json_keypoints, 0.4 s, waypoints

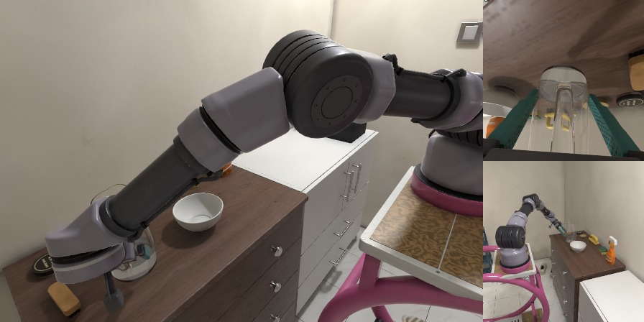R 727 476 904, 55 -33 -77, 51 86 0, 80. Camera 222 614 1367, 61 -65 -45, -74 -67 -4
{"arm": {"points": [660.7, 515.0, 996.3, 701.5, 432.8, 904.2, 752.3, 519.0, 904.2]}}

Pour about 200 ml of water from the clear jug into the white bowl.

{"arm": {"points": [660.4, 516.4, 996.8, 701.3, 434.3, 904.7, 752.1, 520.5, 904.7]}}
